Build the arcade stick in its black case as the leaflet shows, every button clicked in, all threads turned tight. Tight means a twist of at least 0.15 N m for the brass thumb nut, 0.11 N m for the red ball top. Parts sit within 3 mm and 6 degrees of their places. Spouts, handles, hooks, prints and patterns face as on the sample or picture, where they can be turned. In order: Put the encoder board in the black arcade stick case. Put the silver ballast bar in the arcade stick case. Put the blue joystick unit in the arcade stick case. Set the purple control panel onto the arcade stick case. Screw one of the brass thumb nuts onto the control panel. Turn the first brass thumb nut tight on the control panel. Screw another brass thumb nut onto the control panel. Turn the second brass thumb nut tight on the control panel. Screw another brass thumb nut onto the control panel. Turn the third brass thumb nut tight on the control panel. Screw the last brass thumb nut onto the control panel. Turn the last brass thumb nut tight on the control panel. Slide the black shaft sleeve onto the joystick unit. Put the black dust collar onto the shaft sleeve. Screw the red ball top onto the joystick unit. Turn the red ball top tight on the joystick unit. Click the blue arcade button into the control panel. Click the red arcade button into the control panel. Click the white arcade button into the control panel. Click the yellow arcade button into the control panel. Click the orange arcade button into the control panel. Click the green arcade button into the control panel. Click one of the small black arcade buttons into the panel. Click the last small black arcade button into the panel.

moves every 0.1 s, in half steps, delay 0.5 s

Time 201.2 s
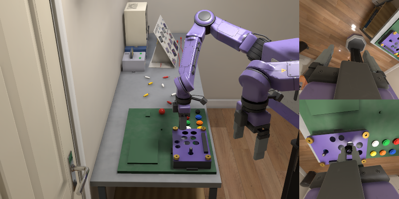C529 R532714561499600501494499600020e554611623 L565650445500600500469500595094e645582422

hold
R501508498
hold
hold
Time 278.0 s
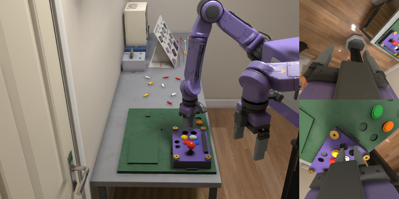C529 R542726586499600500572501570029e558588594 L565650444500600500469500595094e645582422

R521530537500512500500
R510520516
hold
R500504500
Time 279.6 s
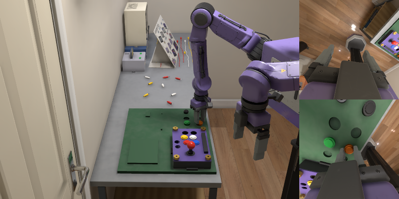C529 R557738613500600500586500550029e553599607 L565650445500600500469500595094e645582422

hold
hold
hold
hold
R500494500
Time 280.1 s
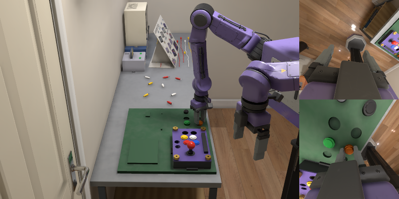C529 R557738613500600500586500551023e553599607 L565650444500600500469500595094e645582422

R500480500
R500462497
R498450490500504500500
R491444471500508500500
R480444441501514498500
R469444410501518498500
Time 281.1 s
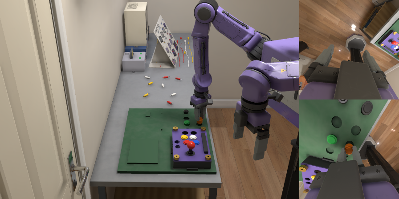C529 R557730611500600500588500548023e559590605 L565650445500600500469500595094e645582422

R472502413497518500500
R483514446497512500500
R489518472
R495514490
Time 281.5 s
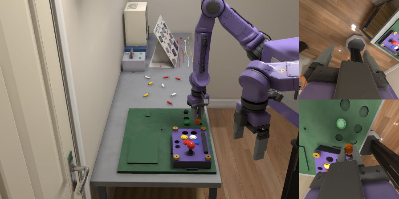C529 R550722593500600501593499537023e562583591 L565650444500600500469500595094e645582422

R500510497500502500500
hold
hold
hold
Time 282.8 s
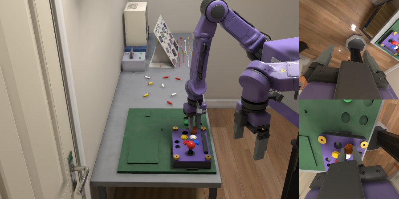C529 R545724578500600500596500526023e560586582 L565650445500600500469500595094e645582422

R500518500
R500514500
R503514500
R500514500
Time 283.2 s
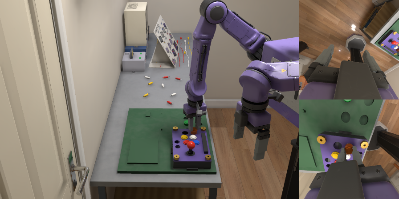C529 R545726578500600500596500526023e559588581 L565650445500600500469500595094e645582422

R500518500
R500522500
R500526500
R500530500
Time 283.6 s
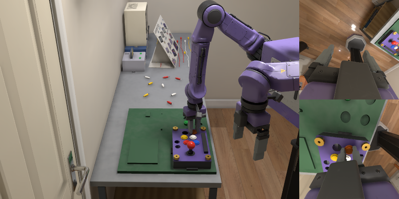C529 R545728578500600500596500526023e557590581 L565650445500600500469500595094e645582422

hold
hold
R497502500
hold
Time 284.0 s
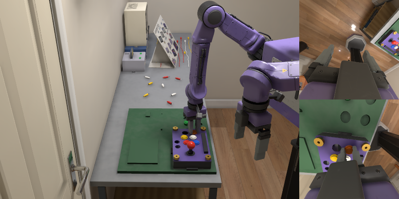C529 R545729578500600501596500526023e557591581 L566650444500600500469500595094e645582422

R498502499
hold
hold
hold
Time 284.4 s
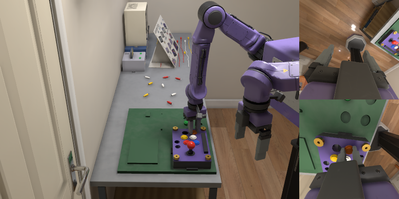C529 R545729578499600501596500526023e557591580 L566650444500600500469500595094e645582422

R500500500
hold
hold
hold
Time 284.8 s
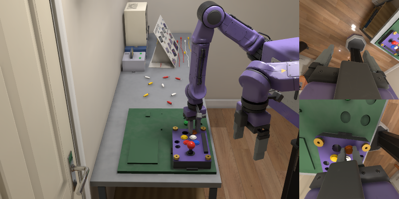C529 R545729578500600500596500526023e557591581 L565650445500600500469500595094e645582422

R500500500500500500510
R498500499500500500506
hold
hold
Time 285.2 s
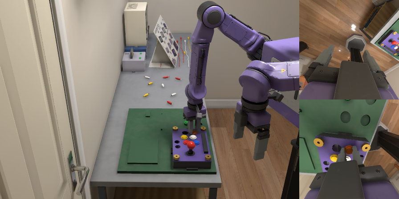C529 R545729578500600500596500526023e557591581 L565650445500600500469500595094e645582422

R499498502
R502488504
R500480516500502500500
R498478543500506500500
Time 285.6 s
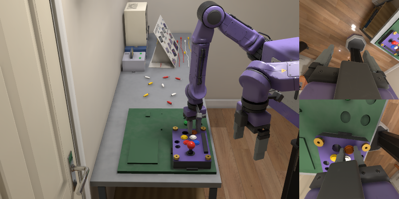C529 R545729578500600500596500526029e557591581 L565650444500600500469500595094e645582422

R493486576500508500500
R489502611500512500500
R486516633500512500500
R485530640500514500500
R487538631500512500500
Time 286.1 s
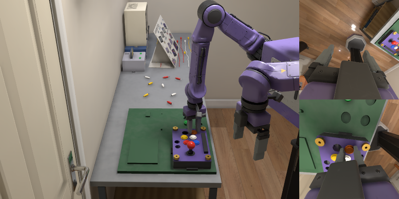C529 R545727579500600500597500526029e558588583 L565650444500600500469500595094e645582422

R491542603500510500500
R496538573501508498500
R497530540
R498520517
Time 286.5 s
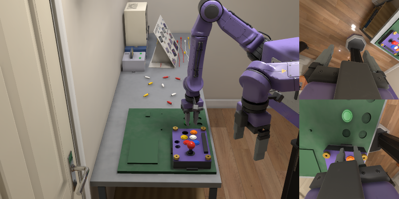C529 R543727596500600500598500520029e558590600 L565650444500600500469500595094e645582422

hold
hold
hold
hold
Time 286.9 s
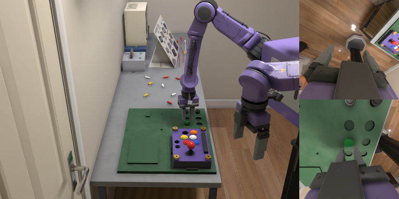C529 R541734613501600500599500514029e556596612 L565650445500600500469500595094e645582422

R500506500
R502514501
R502518501
R502518501
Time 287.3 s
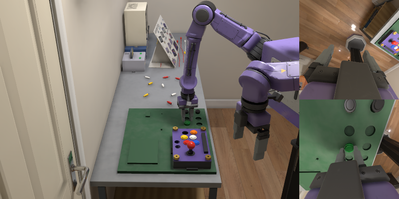C529 R541735614500600500599500514029e556597612 L565650445500600500469500595094e645582422

hold
R500506500
R500502500
hold
hold
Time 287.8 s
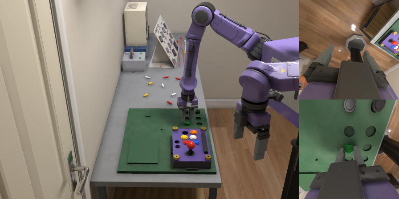C529 R541737614501600500599499514029e554600612 L565650445500600500469500595094e645582422

R500502500500500500471
hold
hold
R502502501500500500500
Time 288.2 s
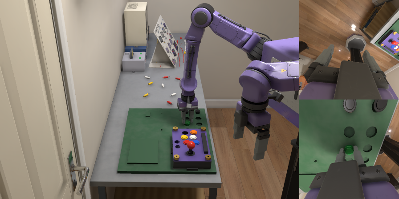C529 R541738614500600500599500514029e554600612 L565650445500600500469500595094e645582422

hold
hold
R502500501
R502486501
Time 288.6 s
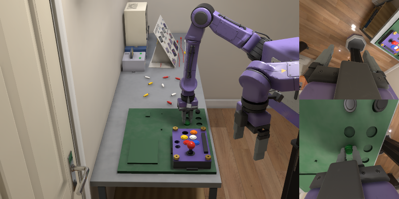C529 R541738614500600500599500514023e554600612 L565650444500600500469500595094e645582422

R501472498
R498456493
R499450483
R494446458
R487446429
R481446397
R479450374e516458411
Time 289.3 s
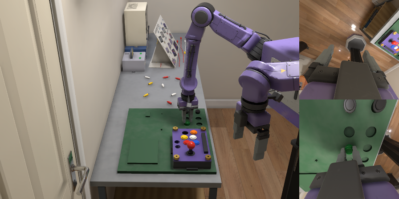C529 R541736614500600500599500514023e556597612 L565650445500600500469500595094e645582422

R478458365e514468410
R482472371e509482416
R485490398
R489508427
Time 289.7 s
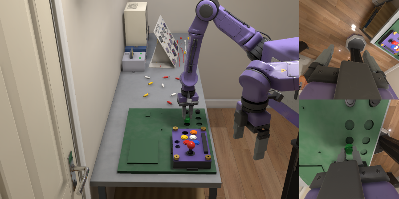C529 R540726605500600500599500514023e559589603 L565650445500600500469500595094e645582422

R494516458
R496516480
R500512494499500502500
hold
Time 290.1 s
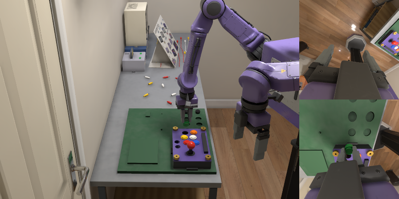C529 R537721586500600501599500514023e561585589 L565650444500600500469500595094e645582422

hold
hold
hold
hold
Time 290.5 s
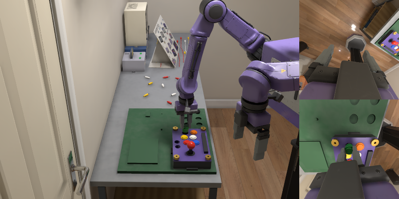C529 R535723579500600500599500514023e559587585 L565650445500600500469500595094e645582422

R497502500
R497504500
R498508499
R500510500
R500514500
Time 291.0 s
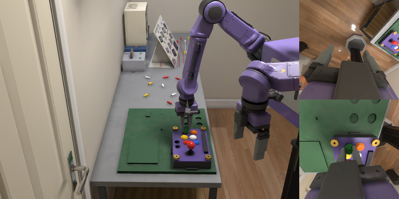C529 R536723579500600500599500514023e559588585 L565650445500600500469500595094e645582422

R500514500
R500516500
R500514500
R500516500
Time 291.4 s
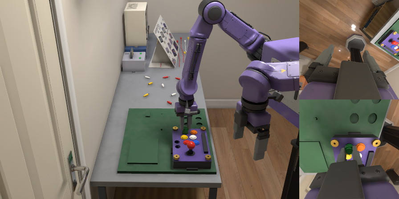C529 R535724579500600500599500514023e558589585 L565650445500600500469500595094e645582422

R500516500
R500516500
R500514500
R500516500
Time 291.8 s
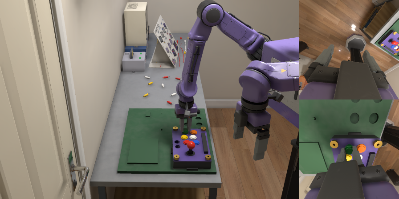C529 R535727579500600500599500514023e557591584 L565650445500600500469500595094e645582422

R500522500
R500526500
R500528500
R500528500
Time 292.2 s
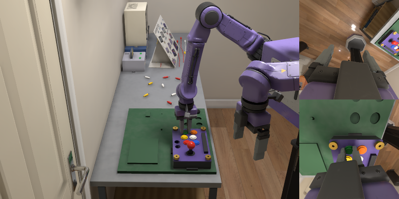C529 R535728579499600500599501514023e555592584 L565650444500600500469500595094e645582422

hold
hold
R500526500498500499510
R500516500498500499506
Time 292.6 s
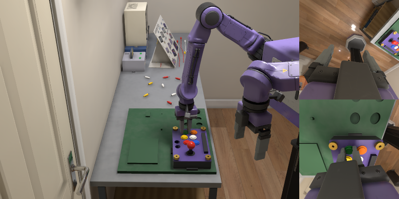C529 R535729579499600500599501514023e555593584 L566650444500600500469500595094e645582422

R507502501500500497500
R505488504
R504478511
R507470538500498500500
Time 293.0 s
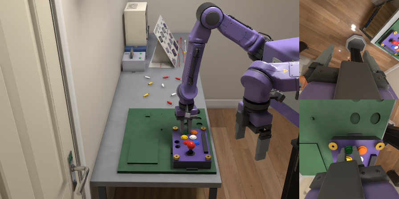C529 R534729579499600500599501514032e555593584 L566650444500600500469500595094e645582422

R509472569500494500500
R514482607500492500500
R516494635500492500500
R519504653500492500500
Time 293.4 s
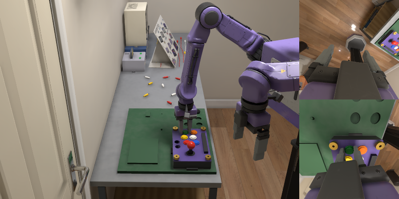C529 R535728579500600500599500514029e556591584 L565650445500600500469500595094e645582422

R519510659500492500500
R519518662500492500500e533522634
R521522660501492498500e540530632
R520530654501492498500
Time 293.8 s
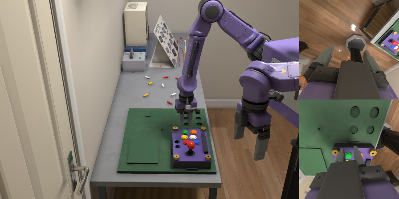C529 R537724594500600500598500517029e559588596 L565650444500600500469500595094e645582422

R519534643503492500500
R514538615503492500500
R511538583
R506530548
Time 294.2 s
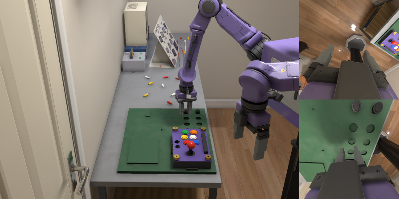C529 R539726619499600499598501522029e564591618 L565650444500600500469500595094e645582422

R505522522
hold
hold
hold
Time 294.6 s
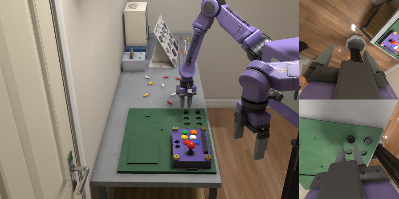C529 R542732639500600500597500526029e569598633 L565650445500600500469500595094e645582422

hold
R500508500500500500494
R500516500
R502520501
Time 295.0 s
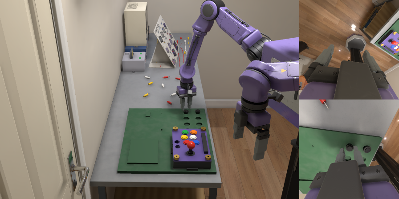C529 R542735642500600500596500526029e569600634 L565650445500600500469500595094e645582422

R502520501
hold
R500508500
R500502500
hold
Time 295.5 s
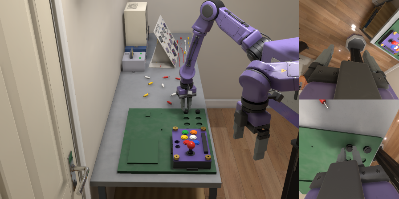C529 R543736642500600500596500526023e568602635 L565650445500600500469500595094e645582422

hold
R500502500500500500477
hold
hold
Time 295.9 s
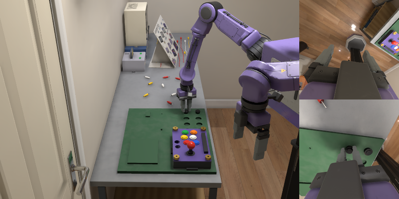C529 R543738642500600500596500526023e567603635 L565650445500600500469500595094e645582422

hold
hold
hold
R500500500
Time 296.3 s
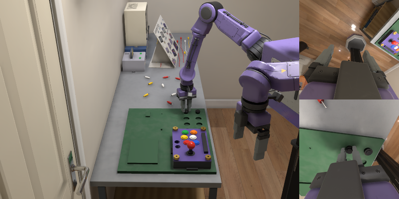C529 R543738642500600501596500526017e567603635 L565650444500600500469500595094e645582422

R500486500
R500470500
R498454493500498500500
R497448479500494500500
R490448447498490499500
R484450415498486499500
R476454384498484499500
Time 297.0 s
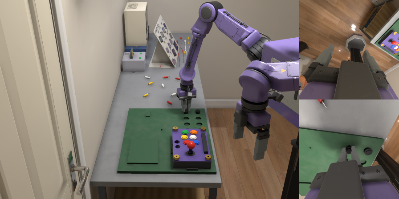C529 R542737642500600500596500526017e568602635 L565650445500600500469500595094e645582422

R473458363500482500500e472456410
R472462349500482500500e471462401
R471468343500482500500
R471472341498482499500
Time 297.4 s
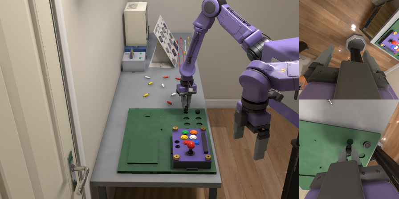C529 R541728635500600500595500531017e569594630 L565650445500600500469500595094e645582422

R471476341498484499500
R469480339497482500500
R468482338497482500500
R469488336497482500500e488504410
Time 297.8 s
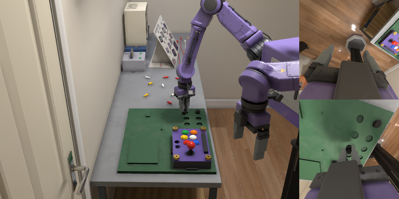C529 R536722613500600501592500540017e564587614 L565650444500600500469500595094e645582422

R468492338499482502500e486512412
R470502345499482502500e485522416
R474512359498482499500
R479524390498484499500
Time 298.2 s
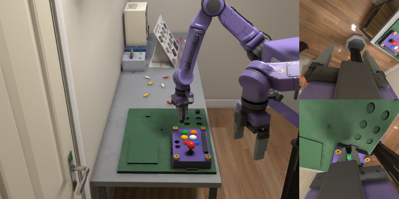C529 R531718587500600501587500549017e561585596 L565650445500600500469500595094e645582422

R486530424497488500500
R490528460
R494520482
R498512496
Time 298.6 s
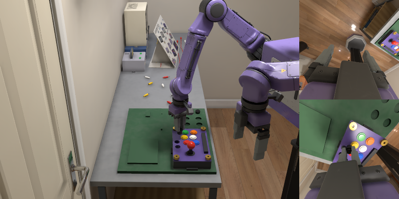C529 R527718562500600501582500557017e559588582 L565650444500600500469500595094e645582422

R500506500
R500504500
hold
hold
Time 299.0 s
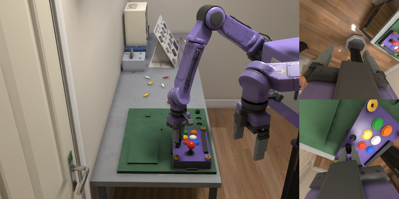C529 R525722553500600500579500561017e556593576 L565650444500600500469500595094e645582422

hold
hold
R499502502
R497504500
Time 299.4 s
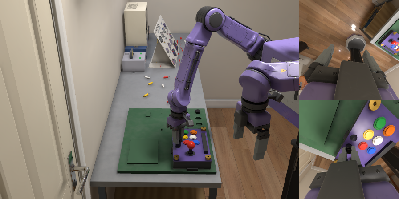C529 R525723552500600499579500562017e556594576 L565650444500600500469500595094e645582422

R497508500
R497510500
R499512502
R500514500
R500516500
R500522500
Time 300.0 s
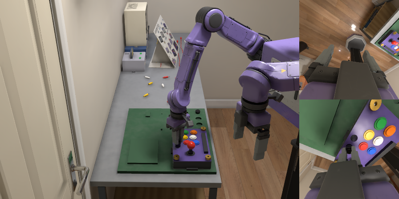C529 R524724552500600500579500562017e555594576 L565650445500600500469500595094e645582422

R500526500
R500526500
R500516500
R500514500
